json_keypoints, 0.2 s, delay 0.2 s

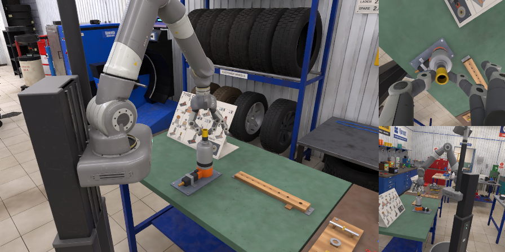R 388 313 238, 4 -1 -100, 100 0 4, 21, tips 0 -23 175, 30 95 176, 0 21 177, -30 95 176. Base. Camera 229 -784 752, 8 91 -40, 100 -9 -2
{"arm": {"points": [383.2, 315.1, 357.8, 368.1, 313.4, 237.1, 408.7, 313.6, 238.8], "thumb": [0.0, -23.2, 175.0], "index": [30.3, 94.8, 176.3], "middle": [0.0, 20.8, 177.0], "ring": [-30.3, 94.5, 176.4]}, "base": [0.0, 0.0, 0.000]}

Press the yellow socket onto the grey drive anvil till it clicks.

{"arm": {"points": [383.6, 315.8, 349.3, 375.6, 313.9, 228.9, 401.6, 313.9, 230.0], "thumb": [0.0, -1.6, 166.4], "index": [30.3, 95.0, 176.1], "middle": [0.0, -14.9, 159.4], "ring": [-30.3, 95.1, 175.9]}, "base": [-0.1, 0.0, 0.000]}
